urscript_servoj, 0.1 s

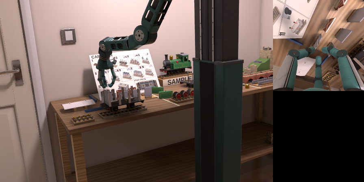R joints 62 25 63 -19 -54 -148, 290 -453 109, 0 2 -100, -5 100 2, 24, tips 0 -21 153, 18 10 153, -18 10 153. Torso joints 843. Base. Camera 706 1045 436, -36 -90 -24, -92 38 -7
servoj([1.0791, 0.4403, 1.1047, -0.3364, -0.9427, -2.5838])
rq_move(213)
set_thumb([0.000, -0.021, 0.153])
set_index([0.018, 0.010, 0.153])
set_middle([-0.018, 0.010, 0.153])
set_torso([0.843])
set_base([0.000, 0.000, 0.0000])

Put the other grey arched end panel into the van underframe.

servoj([1.0810, 0.4598, 1.0304, -0.3657, -0.8888, -2.5476])
set_middle([-0.018, 0.010, 0.152])
set_base([0.000, 0.000, -0.0004])
